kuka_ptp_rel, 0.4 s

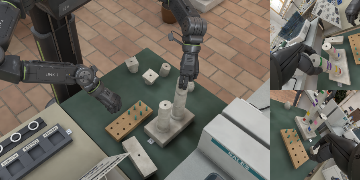R joints 87 59 -114 114 43 -40 55, 501 -197 152, 0 0 -100, 91 41 0, 9, tips 12 24 104, 13 54 105, 5 36 62, -8 34 56, -18 33 50. L joints 76 13 -69 53 83 -61 -26, 666 12 254, 2 0 -100, -52 85 -1, 37, tips 12 -13 104, 20 -63 105, 5 -63 105, -8 -36 47, -18 -35 43. Torso joints 755. Base. Camera 998 -637 1067, -42 48 -77, 76 66 0

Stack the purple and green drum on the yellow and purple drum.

L: PTP_REL {A1 -0.67, A2 -0.27, A3 -0.16, A4 -0.77, A5 0.01, A6 0.77, A7 -0.77}
L: GRIP(22.5)
